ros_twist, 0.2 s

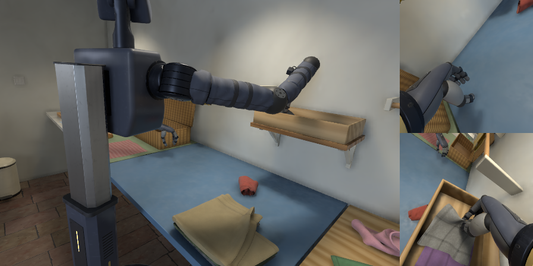R 597 -441 398, -4 -8 -100, 45 89 -9, 0, tips 15 33 124, 17 49 125, 6 45 63, -10 43 56, -22 42 51. L 531 185 108, 11 -10 -99, -75 65 -15, 36, tips 15 -21 125, 21 -73 125, 4 -72 125, -13 -73 122, -27 -75 109. Base. Camera -486 -649 556, 82 50 -27, 53 -84 5

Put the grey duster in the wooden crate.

right_twist: {linear: {x: 0.005, y: 0.011, z: -0.016}, angular: {x: 0.00, y: 0.00, z: 0.00}}
right_gripper: {position: 0.000}
right_thumb: {thumb_x: 0.000, thumb_y: 0.000, thumb_z: 0.000}
right_index: {index_x: 0.000, index_y: 0.000, index_z: 0.000}
right_middle: {middle_x: 0.000, middle_y: 0.000, middle_z: 0.000}
right_ring: {ring_x: 0.000, ring_y: 0.000, ring_z: 0.000}
right_little: {little_x: 0.000, little_y: 0.000, little_z: 0.000}
left_twist: {linear: {x: 0.000, y: 0.000, z: 0.000}, angular: {x: 0.00, y: 0.00, z: 0.00}}
left_gripper: {position: 0.036}
left_thumb: {thumb_x: 0.000, thumb_y: 0.000, thumb_z: 0.000}
left_index: {index_x: 0.000, index_y: 0.000, index_z: 0.000}
left_middle: {middle_x: 0.000, middle_y: 0.000, middle_z: 0.000}
left_ring: {ring_x: 0.000, ring_y: 0.000, ring_z: 0.000}
left_little: {little_x: 0.000, little_y: 0.000, little_z: 0.000}
cmd_vel: {linear: {x: 0.000, y: 0.000}, angular: {z: 0.00}}
